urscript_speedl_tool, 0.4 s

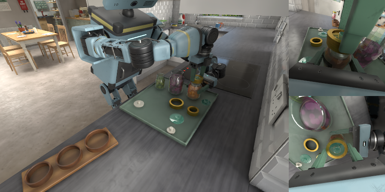R 273 340 658, 0 100 2, 82 -1 57, 64. L 266 410 654, -83 27 -49, -51 -1 86, 71. Base. Camera 1381, -1 57 82, 100 2 0

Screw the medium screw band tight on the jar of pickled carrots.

speedl(in_tool([-0.001, -0.001, 0.002, 0.00, 0.00, 0.48]), a=5) # right
rq_move(130) # right
speedl(in_tool([0.000, 0.000, 0.000, 0.00, 0.00, 0.00]), a=5) # left
rq_move(113) # left
set_base([0.000, 0.000, 0.000])
